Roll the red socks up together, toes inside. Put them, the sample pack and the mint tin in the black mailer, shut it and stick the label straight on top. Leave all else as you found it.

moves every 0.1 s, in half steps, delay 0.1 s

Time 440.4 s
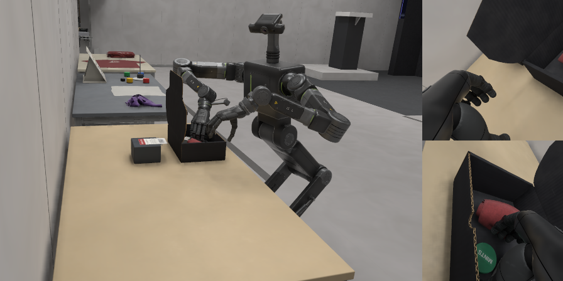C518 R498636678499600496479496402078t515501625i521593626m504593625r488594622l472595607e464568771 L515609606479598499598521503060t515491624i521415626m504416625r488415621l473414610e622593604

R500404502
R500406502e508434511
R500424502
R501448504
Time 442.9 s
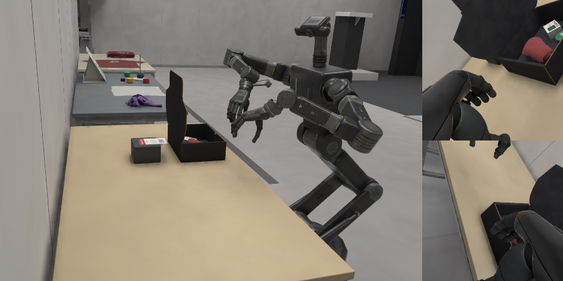C518 R539612682498600496456496410078t515501625i521593626m504593625r488594622l472595607e531553782 L538609607479598504596521479060t515491624i521415626m504416625r488415621l473414610e641593579

hold
L506496499500500500500
hold
L500498502
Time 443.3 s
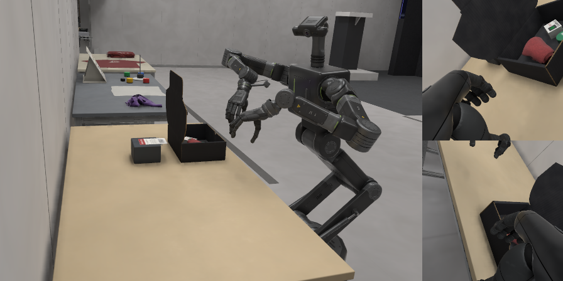C518 R539612682498600497456496410078t515501625i521593626m504593625r488594622l472595607e531552782 L538609607479598504596521480060t515491624i521415626m504416625r488415621l473414610e641593579

hold
hold
hold
R500496502 L503498504
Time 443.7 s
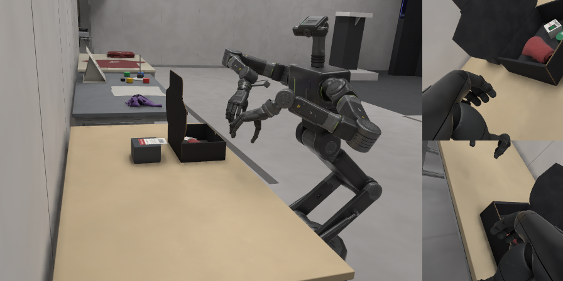C518 R539613682499600497456496410078t515501625i521593626m504593625r488594622l472595607e531552782 L538609607480598504596521479060t515491624i521415626m504416625r488415621l473414610e641593579

R492488503496504503500 L502500512500502500500
R481474505493510505500 L502502524500504498500
R463452508488520512500 L501504542500510498500
R447434511482526515500 L502508559497514496500
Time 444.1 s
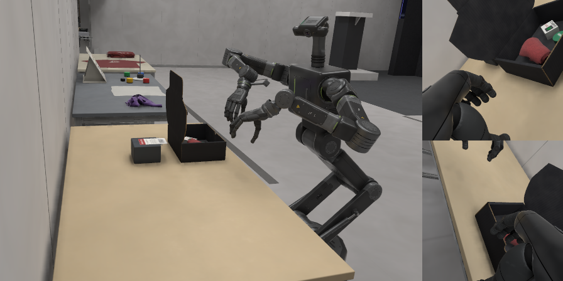C518 R536610682496600494452493412078t515501625i521593626m504593625r488594622l472595607e531552783 L538610609481598505595520478060t515491624i521415626m504416625r488415621l473414610e641594579

R435422513479532520500 L504512570497516496500
R431416511477534520500e512480526 L504514576497516496500
R427412512477536522500e513474516 L503512579499518496500
R429412510477536522500 L503514579499518496500
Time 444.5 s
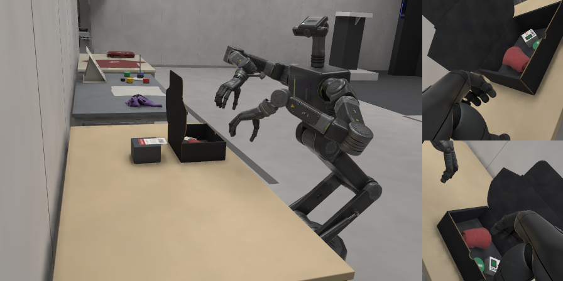C518 R523595683482597483437475426078t515501625i521593626m504593625r488594622l472595607e533549788 L539613622483598505593518468060t515491624i521415626m504416625r488415621l473414610e636597581

R431416509477536520500 L503512577499518496500
R439426510479532518500 L505514568499516496500
R453440508484526515500 L503508552500512498500
R469460507490516512500 L504504536500508498500
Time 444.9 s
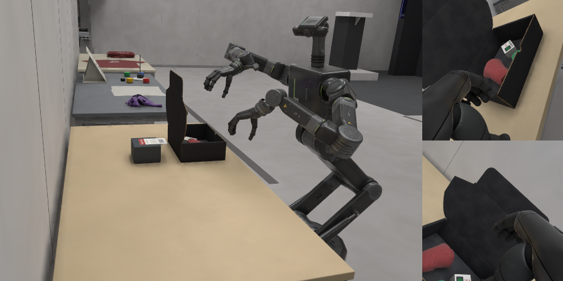C518 R510580685465590475427457447078t515501625i521593626m504593625r488594622l472595607e535546789 L539616636487599506589515457060t515491624i521415626m504416625r488415621l473414610e628601583

R486478502495508507500 L503500518
hold
hold
L500498502
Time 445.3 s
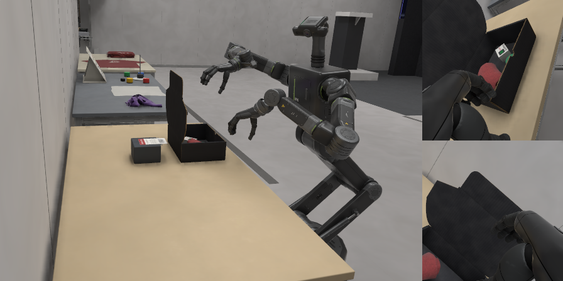C518 R506576685460588474426453452078t515501625i521593626m504593625r488594622l472595607e535545789 L539616639487599507588514455060t515491624i521415626m504416625r488415621l473414610e626602585

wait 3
R502500502
hold
hold
R502498502
hold
hold
Lt505498501i500497500m500499500
Lt529483499i501481497m500488502r499495500l500499499
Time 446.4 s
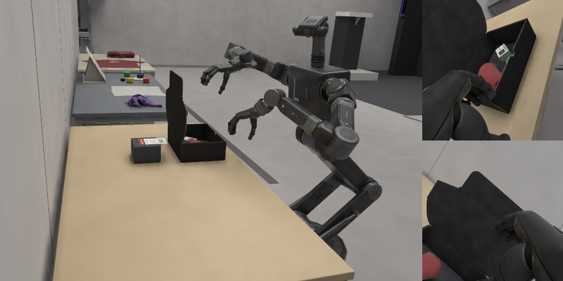C518 R507576685460588474426453452078t515501625i521593626m504593625r488594622l472595607e535546789 L539616639487599507588514455060t515491624i521415626m504416625r488415621l473414610e626603585

Lt550459487i503462488m500464498r499483500l498495498
Lt549438469i505453477m500450490r497461492l492479490
Lt520429456i504463476m500453482r496454484l490471483
Lt490443462i503480484m500472484r497466482l491474482
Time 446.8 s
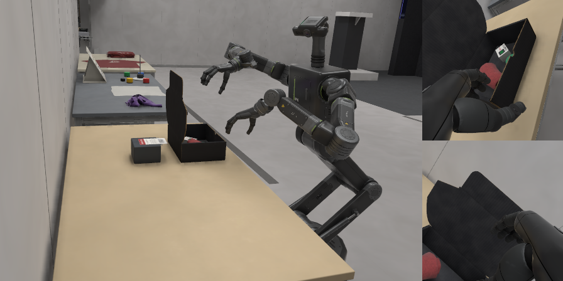C518 R507576685460588474426453452078t515501625i521593626m504593625r488594622l472595607e535546789 L539616639487599507588514455059t566454613i524378615m504380624r486395621l470406607e626603585

Lt483468479i501491492r498484488l495485487
Lt486488493m500492492r499491492
Lt494496498m501493493r499493494l499496495
Rt505502501i500504499 Lr499496495l499498497
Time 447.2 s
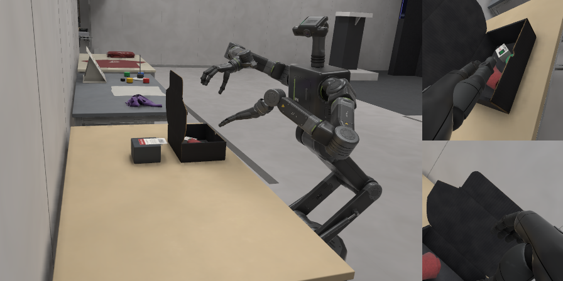C518 R507576685460588474426453452078t515501625i521593626m504593625r488594622l472595607e535546789 L539616639487599507588514455029t559398575i527357597m504352607r483360602l461379588e626603585

Rt532521499i501517495m500509500r500504499l500501500 Li500500499m500498498r500498497
Rt554547487i503531488m500527498r499517497l497506498 Lr500500499
Rt550570468i504539479m500548485r497531492l493515491 Lt501500500i500500499r500501500
Rt516578454i504532477m500543482r496537483l491521485 Lm500500499r500501500
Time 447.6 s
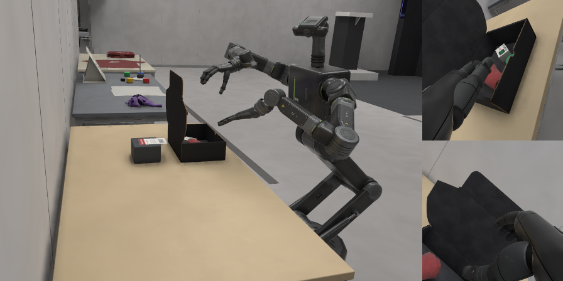C518 R507576685460588474426453452073t548520624i522610621m504605626r487600621l471597606e535546789 L539616639487599507588514455030t556396575i527357597m504346602r483358601l460378585e626603585

Rt487560462m501526484r497527485l491521482 Lr500496495
Rm501510491l494513488 Lt501500500m500500499
Rt489510495i501503497m500507493r499509492 Lt499500500
Rt494503499r499507493l499503497 Lm500500501
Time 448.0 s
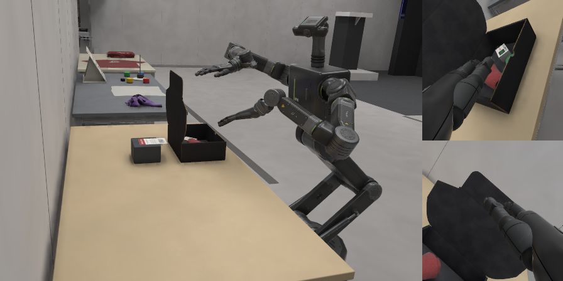C518 R507576685460588474426453452029t560602575i526642598m505649606r483639604l461620589e535546789 L539616639487599507588514455030t558397574i527357596m504347601r483358601l460377585e626603585

R495494495t497502499l500500499 L502504502t497499500r500501500
R484484478e496490478 L502516502t498499500r499497496
R467472457r500501499l500499500e495480456 L502534502
R449462435t501500500r500501499l499504495 L500552500t502501500m500500499
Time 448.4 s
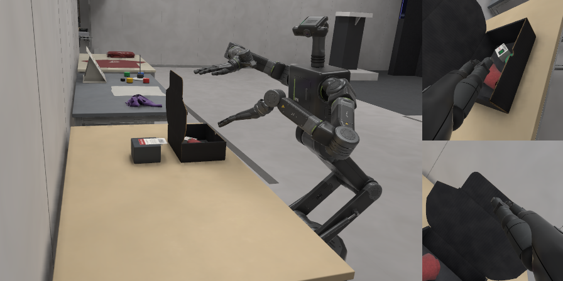C518 R505575682460588474426453452030t556604574i527644597m504654602r483645597l461619590e534544785 L539618639487599507588514455030t555396575i527357596m504346602r483359603l460377585e627604585

R432462430r500501498 L500560500t501500500
R417472439 L502560500498502500500m500500499r500497496
R418488457498502500500e492504451 L502550502r500501500
R433508475t499500500r500501498 L503536504r500497496
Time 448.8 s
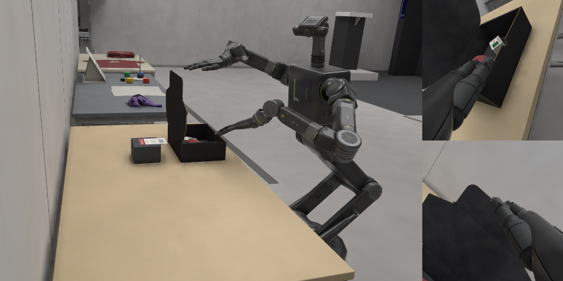C518 R493569671461588475426453452030t557604574i527644597m504654602r483645598l461621588e532543775 L539628639488599507588514455030t556396574i527357596m504347601r482358601l460377585e630607586

R460522488r500501498 L501524504
R484534499 L502520502
R507534505l500499501 L500516502
R524528512l500502497 L502516502i500500501
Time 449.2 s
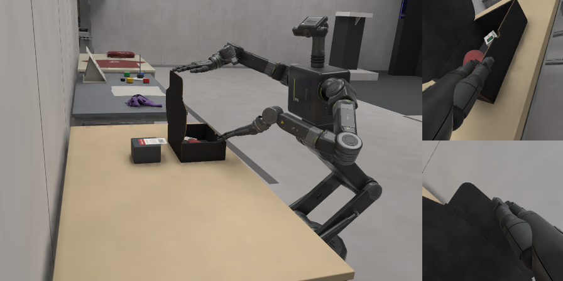C518 R484573667461588475425453452030t556604574i527644597m504654602r483643601l460621588e531545770 L539634639487599506588514454030t556396574i527356595m504347601r483358601l460377585e632609586

R537524514r499501498 L502516502i500501502r499498496
R543526517 Lr499498496
R543534517i500501499r500496504 Li500503504
R541542517i500501498r500498501e500508514 Lr500499497
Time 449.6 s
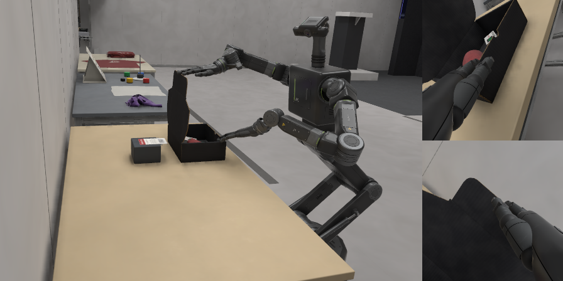C518 R489576669459587474427451453031t556604574i527644597m504655601r482647596l461620588e531547773 L539636639485599507587517454031t556396574i527354593m504347601r482355598l460377585e633609586

R535552515r500496504 Li500505506r500499497
R531560513i500499500m501496504r499495505 Lr500499497
R522570511i500502498r499494505 L498508500i500505506r500500497
R516580510i500501499r499493507 Li499503503r501500497
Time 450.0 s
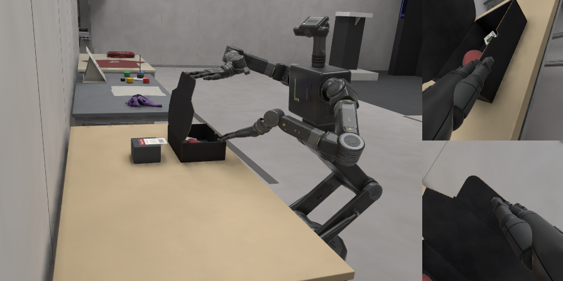C518 R498581672455585472429447454033t556604574i527644597m504659595r483651589l461621588e530550776 L540636639485599507587517454030t556396574i527356597m504347601r482354597l460377585e633609587

R505588507i500499501m501493508
R499590506i500498502m501491512r499491511e493528497 Lr500501501
R491570506i499499500m501492510r499492509 Lr500501503
R487558508i499499500m500494508r499493508 Li499505505m500501502
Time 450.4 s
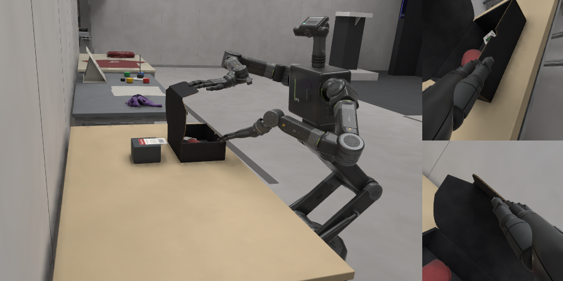C518 R500593672457586473428449453032t556604574i527644597m505656597r482648592l461621588e529556776 L539636639485599507587516454030t556396574i527355595m504346601r482355595l460377585e633610587

R481554505m500493508r499494507 Li499505506m500500501r500501502
R472550501m499493508r499494506 Lr500500501
R469542497r499496505 Li499505506r500499500
R471534497i500500501m497494507r500497504 Li499506506m501500500
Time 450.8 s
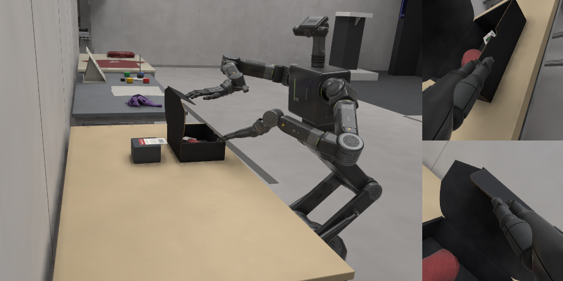C518 R497602672459587474427451452029t556604574i526643597m507653602r482642599l461621588e528561776 L539636639485599507587516454031t556396574i527355596m504345601r482356598l460377585e633609587

R482522499m496495505 Lr500499499
R490512502i500501500r500498503 Lr500501500
Rm497496503r500501499l500499501 Li498506506m501502501
R498504502m498497503r501504496l499502497 Lm500501501
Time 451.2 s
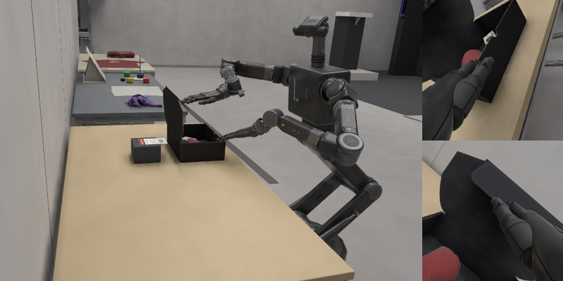C518 R493606672459588474427452452029t556604574i527644597m505651605r482639603l461621588e528564775 L539636639485599507587516454030t556396574i527356596m505346601r482354597l460377585e633609587

Ri500499500m498497503r501505495 Li498506507r500501500
R501502504 L502506500r500500499
R508502509m498498503e501494506 L504496499r500499498
R519502517m498498502e502492514 L504482497499498494500r499499498
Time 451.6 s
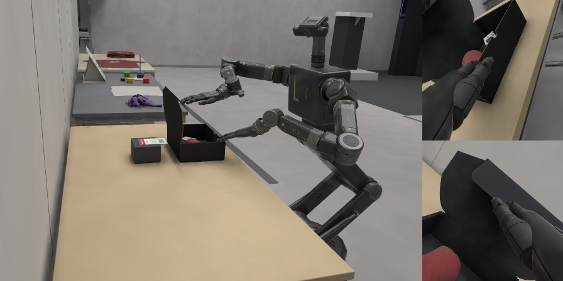C518 R493607672459588474426452452028t556604574i526643597m504651604r483644598l461621588e528564775 L539636639485599507587517454030t556396574i526357597m505346602r483356598l460377585e633609587

R539502528m498499501e504494522 L502456498501496494500i499505505
R557502539e505498532 L495434497503494495500r499499497
R565504550499500496500m499500500e508502537 L489424494512488496500i501497497r500497496
R562504557497502494500m502502498e510504547 L480430487519480495500i501495495r500497496
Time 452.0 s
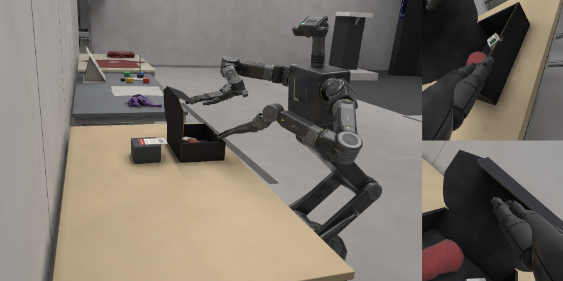C518 R501608677460588474426452453028t556604574i526643597m502651605r483644598l460621588e529563780 L539627639487599508589515457027t556396574i525362603m505346602r482357601l460377585e629606585

R542508560490506489500m502503497e513512555 L472440478529472491500i501495495
R517510564483510483500e520520570 L465448473537466490500
R487514569473516474500e528528583 L463452472541462491500
R468516574468520469500e535530591 L461454472541462491500
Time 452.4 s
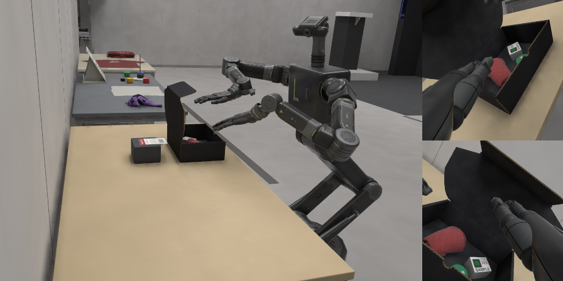C518 R508609687464588470422454458030t556604574i526643597m504653602r483644598l460621588e531565789 L534617635490597523595516474030t556396574i526357597m504346602r483357601l460377585e626605586

R458518576464520465500e542526592 L463454472539462492500
R452516575464520465500 L463454472539462490500
R445506570464522465500 L463452472539462490500
R437494563464522467500l500499501 L465448469539462492500
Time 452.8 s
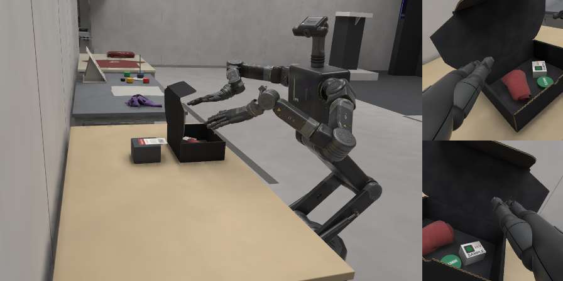C518 R502613700479586454409466478030t556604574i526643597m504653602r483644598l460621588e538570806 L526609631487588545599513503030t556396574i526356597m504346602r483357601l460377585e623605586

R426480557464522467500l500502497 L464442465539462492500
R415470552464522465500 L463434461541462491500
R410458547464520467500e512480514 L462430464539462492500
R410458545464520467500 L458430464539462492500
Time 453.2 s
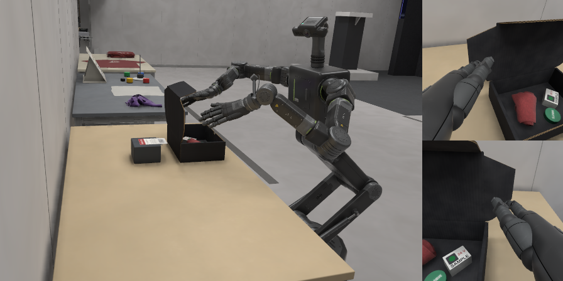C518 R486609711490575435401488500030t556604574i526643597m504654602r483644598l461620589e545570816 L518596624477573565595500533030t556396574i526356597m504346602r483357601l460377585e617603587

R411456535464522467500 L448438468539462492500
R414454520464522465500 L435452476541462491500
R419450491464522467500 L417472485541462489500
R424448470466522467500 L403486492539462492500
